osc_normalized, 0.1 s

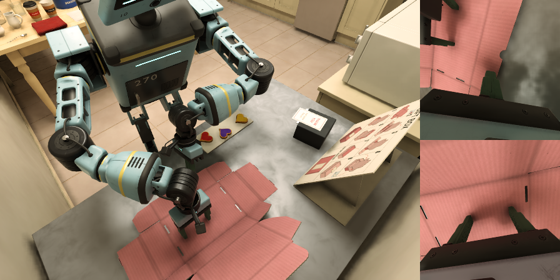R 648 -146 816, 14 2 -99, 12 -99 0, 80. L 495 -75 850, 34 -13 -93, -94 -13 -32, 0. Base. Camera 912 -232 1555, -55 31 -77, 52 85 -3

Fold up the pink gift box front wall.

[0.000, 0.000, 0.000, 0.000, 0.000, 0.000, -0.45, 0.000, 0.000, 0.000, 0.000, 0.000, 0.000, 0.92, 0.000, 0.000, 0.000]
